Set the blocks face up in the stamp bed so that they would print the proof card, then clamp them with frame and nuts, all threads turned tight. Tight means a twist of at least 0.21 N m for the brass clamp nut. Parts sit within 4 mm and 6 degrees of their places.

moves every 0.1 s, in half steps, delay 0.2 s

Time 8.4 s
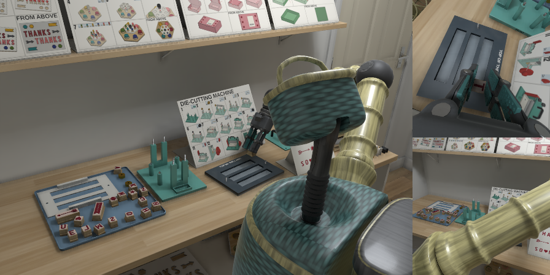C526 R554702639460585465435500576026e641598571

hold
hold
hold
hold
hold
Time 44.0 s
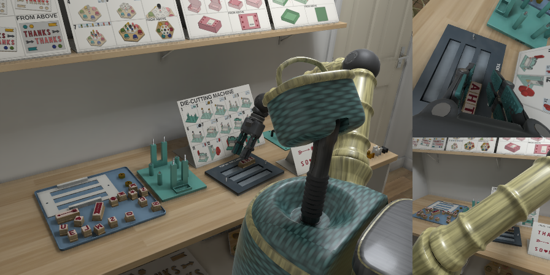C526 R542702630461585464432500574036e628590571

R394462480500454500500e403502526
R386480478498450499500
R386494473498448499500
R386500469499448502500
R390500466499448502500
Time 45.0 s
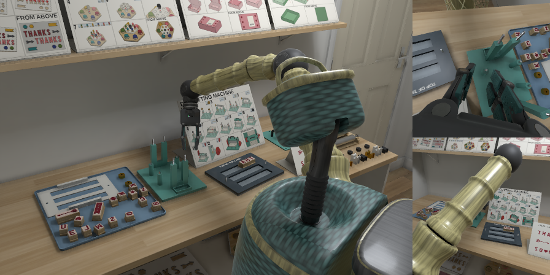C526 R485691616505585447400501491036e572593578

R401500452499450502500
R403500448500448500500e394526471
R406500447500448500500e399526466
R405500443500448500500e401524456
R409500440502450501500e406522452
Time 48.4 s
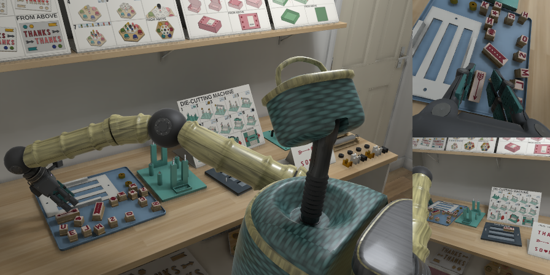C526 R386705538544585529554500416036e476623515

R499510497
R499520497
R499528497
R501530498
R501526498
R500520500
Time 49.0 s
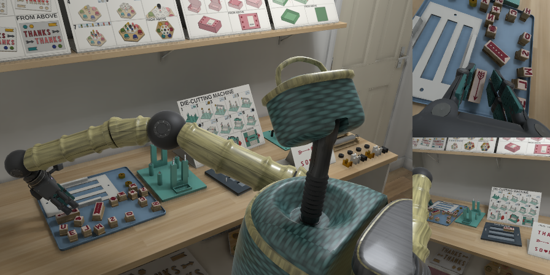C526 R386709537545585529554500416036e475625515

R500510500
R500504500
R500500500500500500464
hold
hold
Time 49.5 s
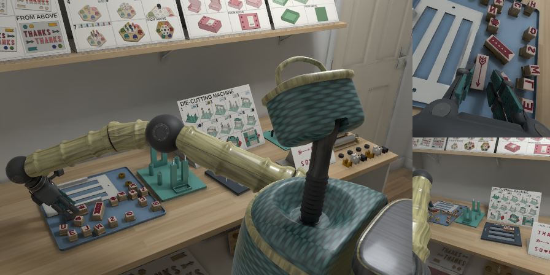C526 R386714537545585529554500416036e474627515

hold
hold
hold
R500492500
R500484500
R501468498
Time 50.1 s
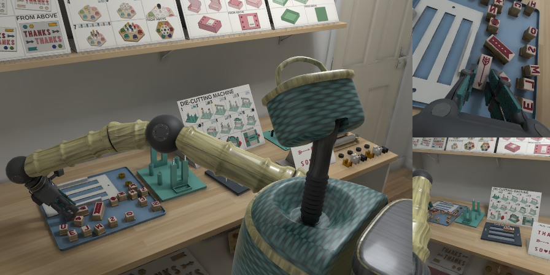C526 R386714537545585529554500416026e474627515

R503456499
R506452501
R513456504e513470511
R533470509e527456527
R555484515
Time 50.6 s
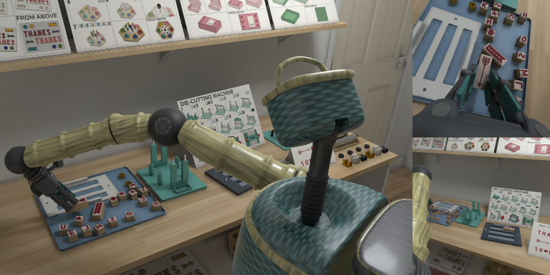C526 R387704538544585529554500416026e476621514

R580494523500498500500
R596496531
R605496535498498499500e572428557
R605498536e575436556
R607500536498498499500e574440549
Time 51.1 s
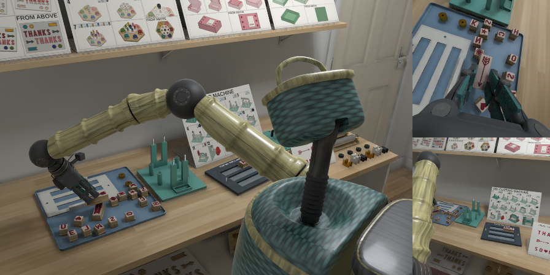C526 R406701544544585530555501417026e488604524

R604498537e574446545
R605498540e575452543
R604498542499498497500e574456540
R603498544e575460539
R603498544e577462538
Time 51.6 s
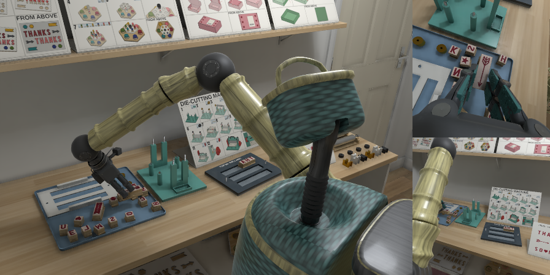C526 R435701554543585530557501418026e509587537

R602498545500498500500e578466536
R601498545e579470534
R600498546e578474531
R599498548499498497500e578478531
R598500550e579480530
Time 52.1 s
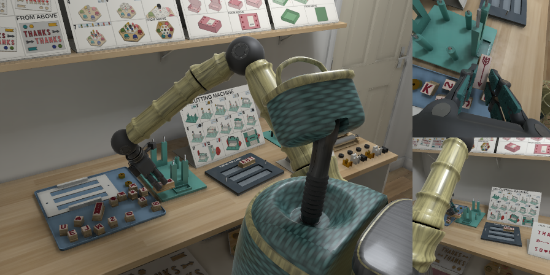C526 R463701566542585531559501419026e531577547

R598500550501498498500e581482526
R597498552e583486525
R596498553500498500500e584488523
R596498553e585490521
R594498554501498498500e583494521
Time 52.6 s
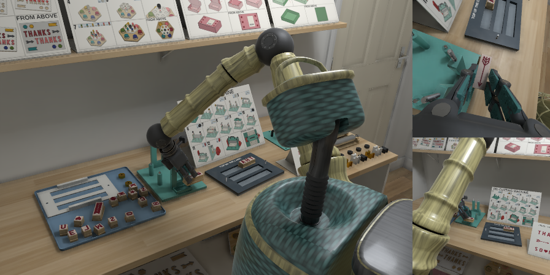C526 R490701580542585532560500420026e553572556

R595498557501498498500e585496517
R592498558501498498500e584498514
R592498558e585502512
R593498561501498498500e586504511
R590498562e584506510
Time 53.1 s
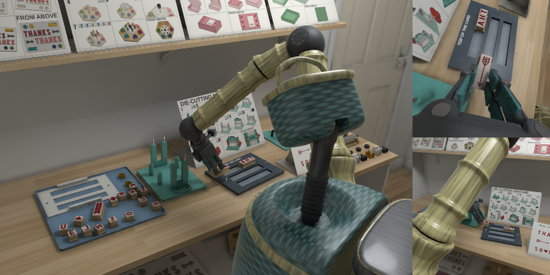C526 R517701596542585532562500421026e578571561

R591498564503498499500e586506506
R591498564503498499500e583508503
R589498563501498498500e580512501
R585498563501498498500e573514500
R577500562e564514500
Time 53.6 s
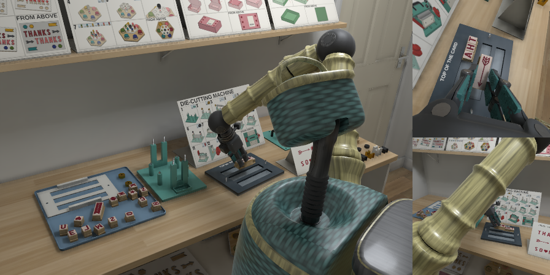C526 R542701613541585533563500422026e602573564

R562504550503498499500
R542506536
R522506519
R507506508
R502506501500500500500
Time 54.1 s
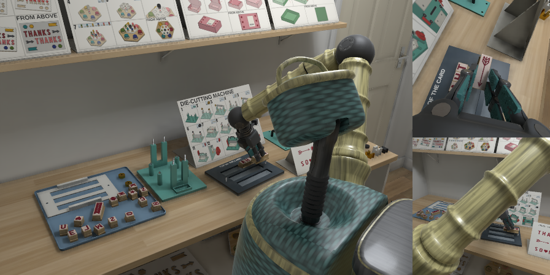C526 R559703627540585534564500423026e618577564

hold
hold
hold
R498500499
hold
hold
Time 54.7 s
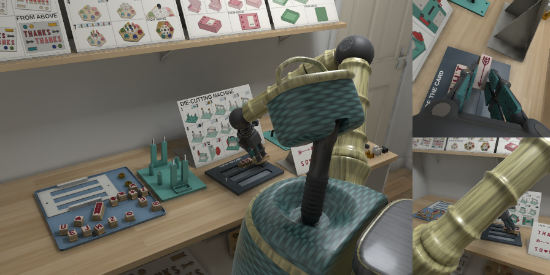C526 R560704627540585534564500423026e618577564

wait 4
R499498497
hold
hold
hold
R495498496
R489498490e496500503
R483498485e492500503
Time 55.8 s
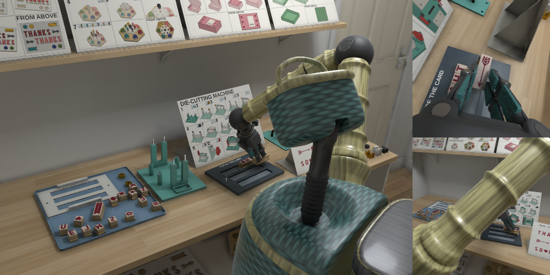C526 R559704627540585534564500423026e618577564

R478500481e484498501
R477498482e482496500
R483498485e487496500
R489498490e493498501
R495500496
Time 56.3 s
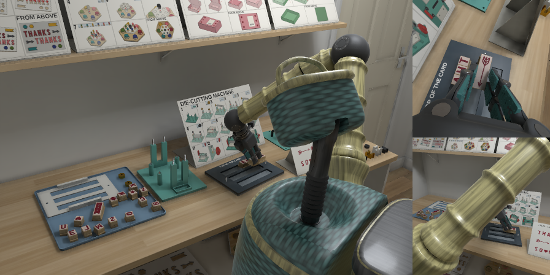C526 R555704623541585534564500423026e615577565

R499500497
hold
hold
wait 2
R498506499505498504500
R499512497512498508500
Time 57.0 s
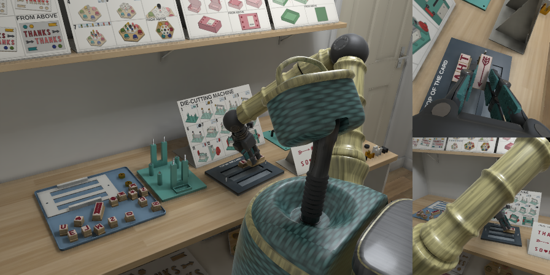C526 R554704622540585534564500423026e614576565

R502520496514498511500
R502524496514500513500
R504524497511500510500e515512505
R504518497506500505500
R504510495
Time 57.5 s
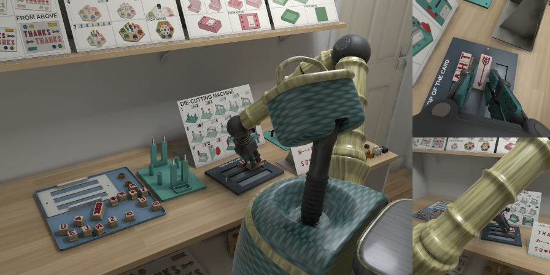C526 R554708622534584542564512424026e616577565

R504504495498500499500
R502504501493500492500
R498508504485500486500
R496510505483500485500
R496506505487500489500
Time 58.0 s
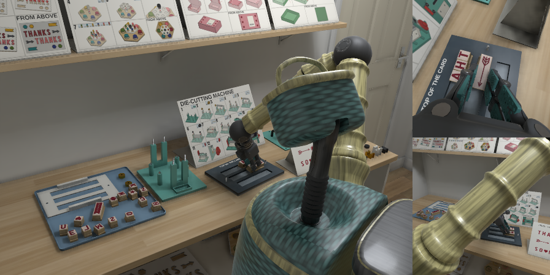C526 R555711622533584543565513425026e616578566

R499502502494500495500
hold
hold
R500500500501500498510
hold
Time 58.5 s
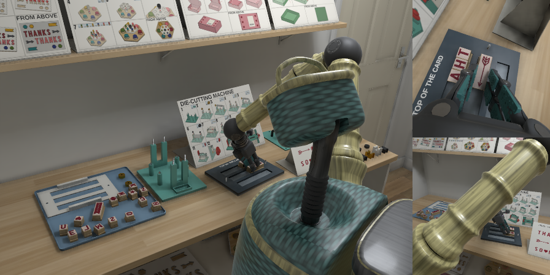C526 R554713623540585535565501424026e610580568

R500500500
hold
hold
hold
R499490497e512500499
R499478497
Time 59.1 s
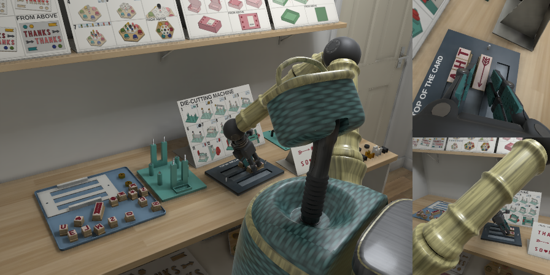C526 R554713623540585535565500424036e610580568

R498460495
R491446487
R478454467e502476479
R465474449500502500500e484482488
R450492433e458482491
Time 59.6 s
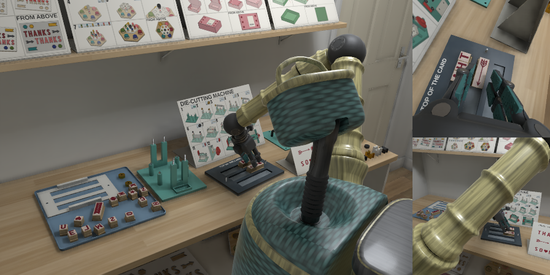C526 R553705621540585535565500424036e612576565

R437498420498502499500e440480491
R428498414498504499500e430482493
R426498415500504500500e426484493
R422500422e422488491
R420502426498502499500e420492490
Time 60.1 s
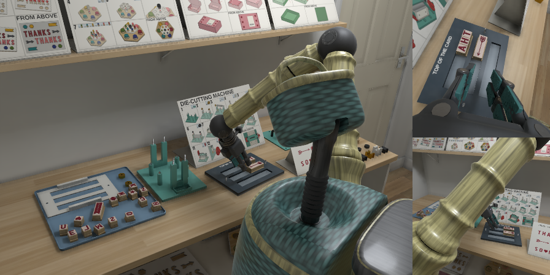C526 R539702603541585534564500423036e600571562

R417500428497504501500e418494489
R417500433499504502500e419496487
R414500438e416498486
R412500444499502502500e417502484
R409500449499504502500e417506484
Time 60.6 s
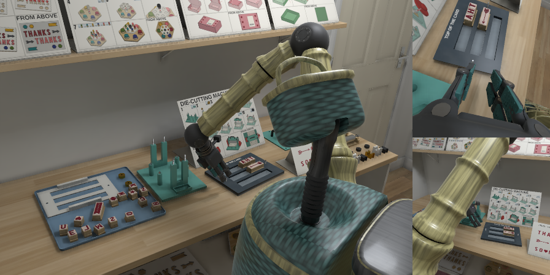C526 R517702583542584533562500421036e578568558

R408500451e417510484
R406500456497504501500e418514482
R403500462e420518481
R401500465500502500500e420522481
R399500469e420524481
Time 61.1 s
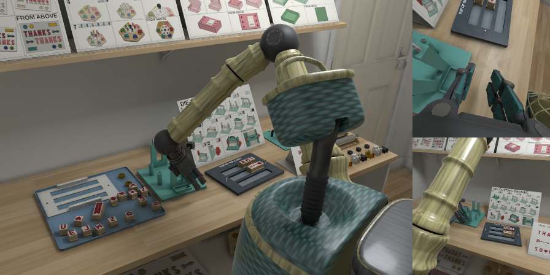C526 R492702569543585532559500420036e554569553

R399500475499502502500e423526480
R397500479499504502500e423530480
R394500484e423534480
R393502488502502501500e424538478
R391502491e425544477
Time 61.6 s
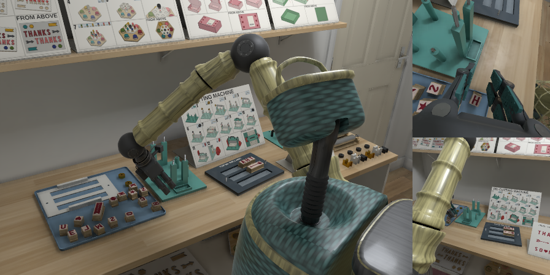C526 R465702561544585530557500418036e532576547

R390500498499502502500e426548478
R390500502499502502500e426552478
R398504504502502501500e431554478
R418508504
R442510505
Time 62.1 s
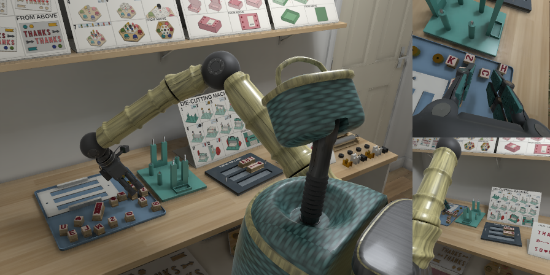C526 R435702559545585529555499417036e511589541

R471512506501500503500
R489510504
R498508504
R499504502
hold
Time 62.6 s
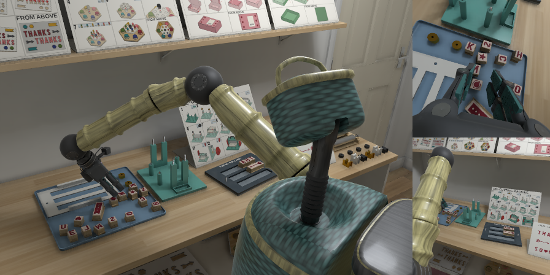C526 R421705560545585529554500416036e501598538

hold
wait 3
R502500501
hold
hold
hold
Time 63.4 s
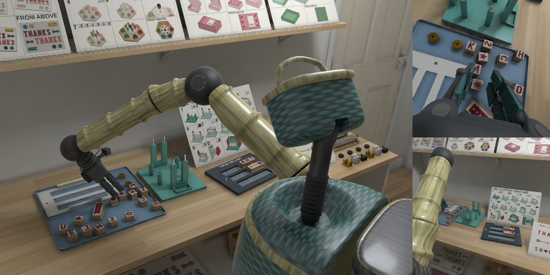C526 R421705560544585529555500416036e501598538

R498510499
R498520499
R500528500
R500530500
R500526500
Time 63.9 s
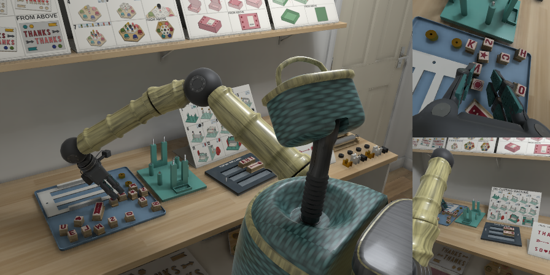C526 R421708560544585529555500416036e500599538

R500520500
R500510500e499510506
hold
hold
R501498498500500500464
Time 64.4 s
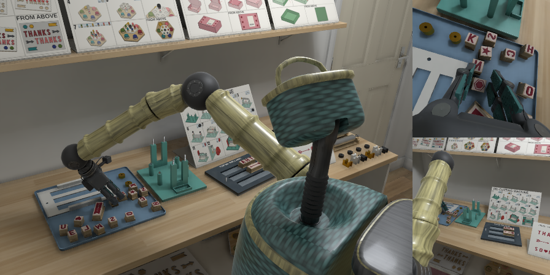C526 R421714560544585529555500416036e498603539

R501500498
hold
hold
hold
hold
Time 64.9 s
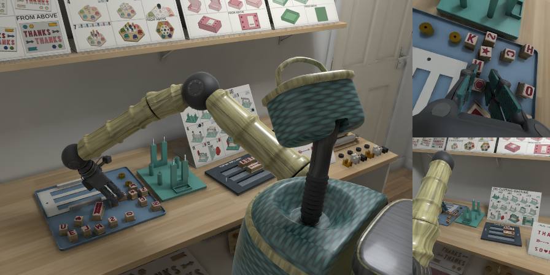C526 R421713560544585529555500416026e499603539

R500494500
R500486500
R500470500
R501456498
R505452498
R514456498
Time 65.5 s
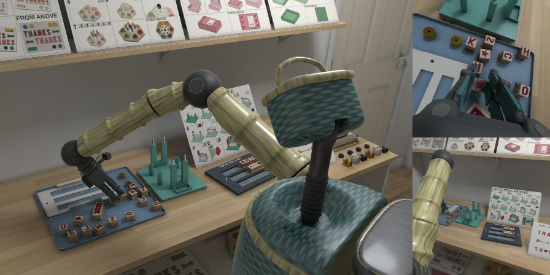C526 R421709560544585529555500416026e499601538

R535472497e531468510
R558486495500498500500e543462517
R581494493e557452521
R599496493e566448521
R606498496499498497500e572450522
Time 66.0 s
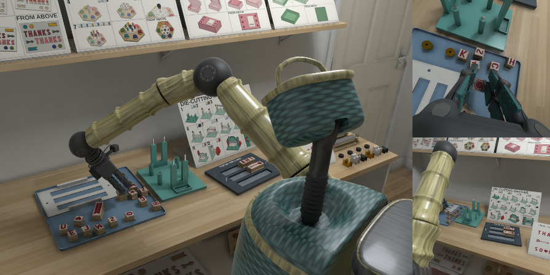C526 R431701559543585530556501417026e507592539

R608500501e574456522
R606498507498498499500e574458522
R605498509e575462523
R604498515500498500500e574468522
R601500520e574472521
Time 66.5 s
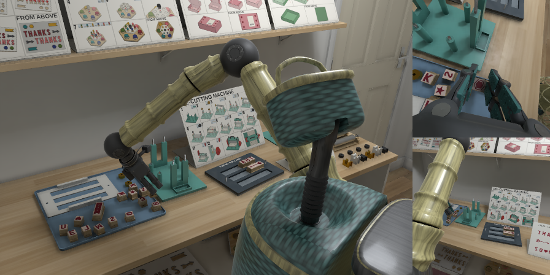C526 R459701560543585531558501418026e527578545

R596500522499498497500e574476521
R596498527e574480521
R593498532501498498500e575482519
R591498537e577484520
R589500541500498500500e579488521
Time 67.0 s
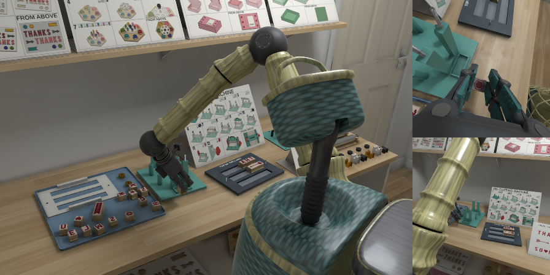C526 R486701566542585531559500419026e548570551

R587500545e580492519
R585498550501498498500e581496517
R583498554501498498500e579498516
R580498559501498498500e582500515
R579498563500498500500e580504514
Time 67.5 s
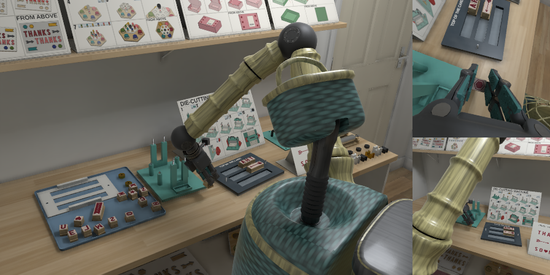C526 R511701578542585532561500421026e570568557

R576500568501496498500e578506513
R574498572e576508513
R573498578e575512510
R572498582501498498500e571514510
R567500582e565516509
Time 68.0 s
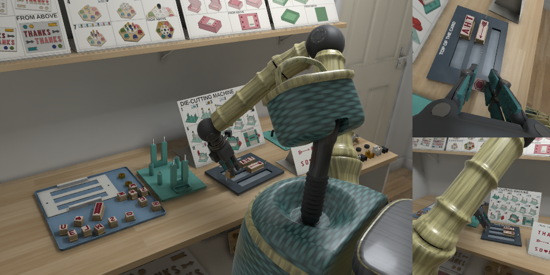C526 R532701596541585533563500422026e593570561

R559500580503498499500e554516508
R545504567503498499500e539514508
R530506548e522512509
R516508528e508508506
R505508512
